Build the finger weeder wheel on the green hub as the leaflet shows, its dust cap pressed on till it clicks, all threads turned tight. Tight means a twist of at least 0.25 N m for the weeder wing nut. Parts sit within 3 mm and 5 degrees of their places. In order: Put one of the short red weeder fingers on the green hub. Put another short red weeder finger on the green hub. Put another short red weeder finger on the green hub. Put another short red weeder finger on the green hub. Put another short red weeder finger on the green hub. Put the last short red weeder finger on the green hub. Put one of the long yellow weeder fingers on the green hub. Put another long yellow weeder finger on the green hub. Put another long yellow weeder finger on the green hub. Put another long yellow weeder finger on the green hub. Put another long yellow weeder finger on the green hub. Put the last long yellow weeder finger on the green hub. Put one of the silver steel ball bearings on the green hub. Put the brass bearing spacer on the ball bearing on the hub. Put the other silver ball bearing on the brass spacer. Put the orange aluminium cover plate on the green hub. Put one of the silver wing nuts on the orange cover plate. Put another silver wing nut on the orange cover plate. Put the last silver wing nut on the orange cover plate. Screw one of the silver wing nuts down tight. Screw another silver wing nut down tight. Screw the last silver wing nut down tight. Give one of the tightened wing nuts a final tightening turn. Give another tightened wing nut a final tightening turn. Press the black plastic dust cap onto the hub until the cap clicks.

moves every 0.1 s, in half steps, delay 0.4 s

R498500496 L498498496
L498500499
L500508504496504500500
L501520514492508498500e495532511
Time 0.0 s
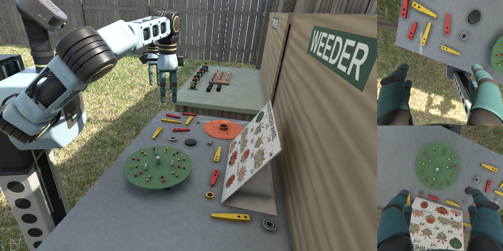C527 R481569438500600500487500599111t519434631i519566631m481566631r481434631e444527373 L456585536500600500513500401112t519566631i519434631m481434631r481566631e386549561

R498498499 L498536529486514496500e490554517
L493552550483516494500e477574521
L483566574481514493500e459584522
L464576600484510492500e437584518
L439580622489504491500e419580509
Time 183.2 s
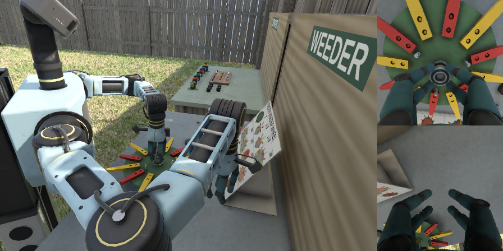C527 R522609361502600499445501417029t519477631i519523631m481523631r481477631e480571298 L471633433500600500507500600018t519517630i519483631m481481631r481519631e437584501

Lt500493498i500511496m500511496r500489496
Lt500499500i500499500m500500499r500499500
Lt500502500i500498500m500498500r500502500
Lt500504500i500496500m500496500r500504500
Lt500508500i500493500m500494500r500507500
Lt499509500i500492500m500493500r500508500
Lt499506500i500494500m500496500r500505500
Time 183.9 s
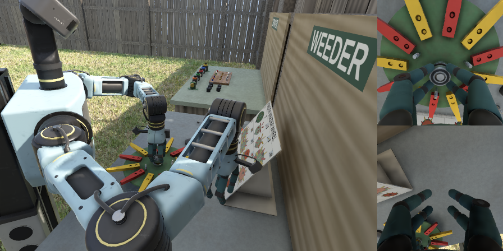C527 R522609361502600499445501417029t519477631i519523631m481523631r481477631e480571298 L471634433500600500507500600021t519518631i519481631m481480631r481520631e437584501

Li500498500r500501500
L496486502
L497466501
L497448501
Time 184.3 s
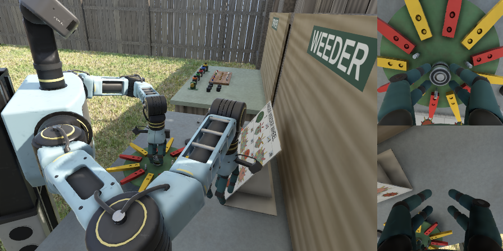C527 R522609361502600499445501417029t519477631i519523631m481523631r481477631e480571298 L471634433500600500507500600036t519526631i519474631m481474631r481527631e437584501

L497440501
L497450501
L497470501
hold
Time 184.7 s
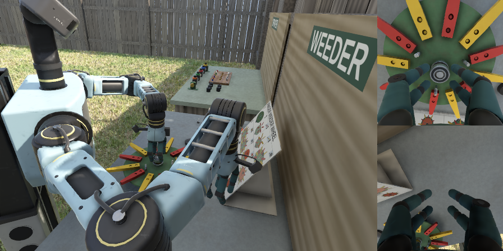C527 R522609361502600499445501417029t519477631i519523631m481523631r481477631e480571298 L471631433500600500507500600038t518527631i519473631m481473631r481527631e437583501

hold
hold
hold
B500503495
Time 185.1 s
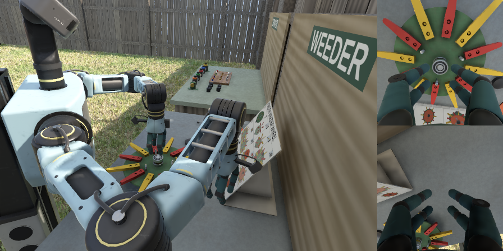C527 R522609361502600499445501417029t519477631i519523631m481523631r481477631e480571298 L471623433500600500507500600038t518527631i519473631m481473631r481527631e438579501

B500510487
B501517477
B501524469
B502530460
B502536451
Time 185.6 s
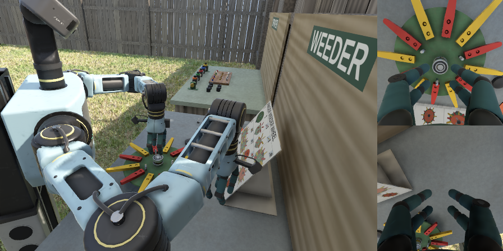C527 R521609360502600499444501417029t519477631i519523631m481523631r481477631e480571298 L471623433500600501508499600038t518527631i519473631m481473631r481527631e438579501

B503541444
B503546438
B504550432
B504554426
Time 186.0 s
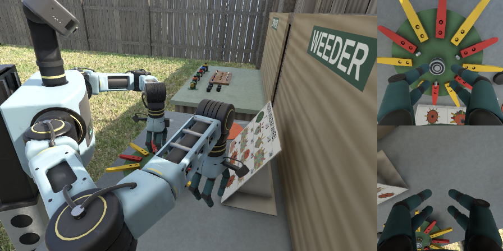C527 R513609358502600499436501424029t519477631i519523631m481523631r481477631e468571300 L471623435500600500518500598038t518527631i519473631m481473631r481527631e444579506

B505557422
B505559420
B506560418
B506561417
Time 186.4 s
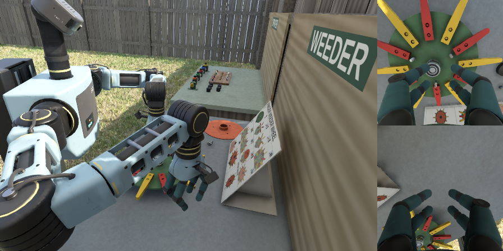C527 R495609355502600499420501440029t519477631i519523631m481523631r481477631e436571309 L471623440500600500539500592038t518527631i519473631m481473631r481527631e462579515

B506561418
B505559420
B505557422
B505555425
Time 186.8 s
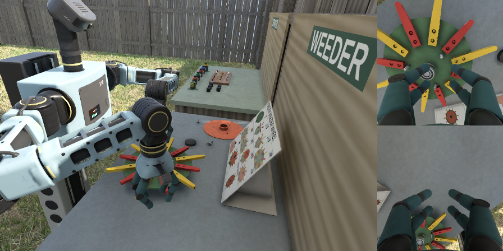C527 R476609357502600498408501461029t519477631i519523631m481523631r481477631e407571327 L472623444500600500560500580038t518527631i519473631m481473631r481527631e482579519

B504552430
B504547436
L499498502 B503542443
B502537450
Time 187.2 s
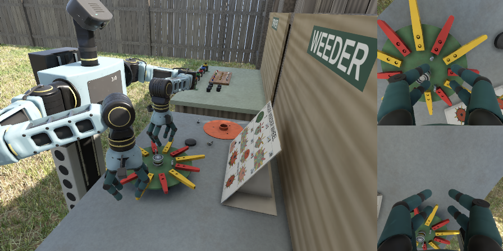C527 R459609362501600498402501481029t519477631i519523631m481523631r481477631e389571343 L475623448500600500575500566038t518527631i519473631m481473631r481527631e497579520

B502531458
B502525466
B501518475
B500511484
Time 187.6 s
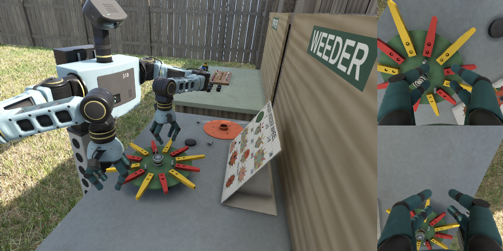C527 R447609369501600498400501499029t519477631i519523631m481523631r481477631e373571365 L477623451500600500586500551038t518527631i519473631m481473631r481527631e513579517

hold
hold
hold
hold
